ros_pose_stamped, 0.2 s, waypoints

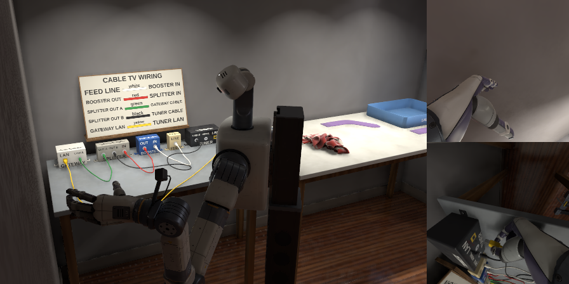R 237 -792 42, 100 -3 0, 0 -4 -100, 1, tips 16 37 125, 16 60 125, 7 45 63, -10 43 56, -22 41 51. L 370 502 385, 75 -66 1, -66 -75 -9, 96, tips 15 12 123, 21 -106 124, 4 -106 125, -13 -107 122, -28 -104 102. Base. Camera -66 1326 849, 15 -92 -36, -99 -16 0
right_pose: {position: {x: 0.2374, y: -0.7915, z: 0.0415}, orientation: {x: -0.502, y: 0.497, z: -0.516, w: 0.484}}
right_gripper: {position: 0.0007}
right_thumb: {thumb_x: 0.0158, thumb_y: 0.0369, thumb_z: 0.1246}
right_index: {index_x: 0.0156, index_y: 0.0600, index_z: 0.1254}
right_middle: {middle_x: 0.0066, middle_y: 0.0453, middle_z: 0.0627}
right_ring: {ring_x: -0.0101, ring_y: 0.0428, ring_z: 0.0559}
right_little: {little_x: -0.0224, little_y: 0.0413, little_z: 0.0508}
left_pose: {position: {x: 0.3701, y: 0.5018, z: 0.3853}, orientation: {x: 0.645, y: -0.280, z: 0.676, w: 0.220}}
left_gripper: {position: 0.0960}
left_thumb: {thumb_x: 0.0150, thumb_y: 0.0120, thumb_z: 0.1231}
left_index: {index_x: 0.0211, index_y: -0.1056, index_z: 0.1242}
left_middle: {middle_x: 0.0040, middle_y: -0.1062, middle_z: 0.1253}
left_ring: {ring_x: -0.0126, ring_y: -0.1069, ring_z: 0.1215}
left_little: {little_x: -0.0282, little_y: -0.1044, little_z: 0.1022}
base: {forward: 0.0000, left: 0.0000, turn_left: 0.000}

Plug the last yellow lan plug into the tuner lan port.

right_pose: {position: {x: 0.2509, y: -0.8116, z: 0.0415}, orientation: {x: -0.513, y: 0.476, z: -0.494, w: 0.517}}
right_gripper: {position: 0.0000}
right_thumb: {thumb_x: 0.0171, thumb_y: 0.0474, thumb_z: 0.1216}
right_index: {index_x: 0.0176, index_y: 0.0500, index_z: 0.1226}
right_middle: {middle_x: 0.0066, middle_y: 0.0453, middle_z: 0.0626}
right_ring: {ring_x: -0.0097, ring_y: 0.0429, ring_z: 0.0560}
right_little: {little_x: -0.0213, little_y: 0.0421, little_z: 0.0513}
left_pose: {position: {x: 0.3700, y: 0.5013, z: 0.3848}, orientation: {x: 0.645, y: -0.280, z: 0.676, w: 0.220}}
